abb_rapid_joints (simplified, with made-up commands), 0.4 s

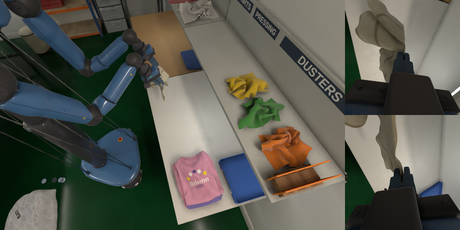R joints -34 16 101 -14 -91 -59, 551 40 277, 50 4 -87, 87 -1 50, 9. L joints -3 7 117 2 -94 94, 554 182 294, 50 -6 -86, 87 2 50, 2. Torso joints 831. Base. Camera 481 -612 1002, 10 50 -86, 97 -24 -3
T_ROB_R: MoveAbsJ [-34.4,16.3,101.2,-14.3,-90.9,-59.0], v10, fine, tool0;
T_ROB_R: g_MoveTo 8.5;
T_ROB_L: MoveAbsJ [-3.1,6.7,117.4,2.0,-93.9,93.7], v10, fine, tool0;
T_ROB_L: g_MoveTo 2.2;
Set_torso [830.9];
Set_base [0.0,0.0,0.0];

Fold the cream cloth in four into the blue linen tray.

T_ROB_R: g_MoveTo 5.3;
T_ROB_L: MoveAbsJ [-3.1,6.7,117.5,2.0,-93.9,93.8], v10, fine, tool0;
T_ROB_L: g_MoveTo 0.0;
Set_base [0.0,-0.1,0.0];
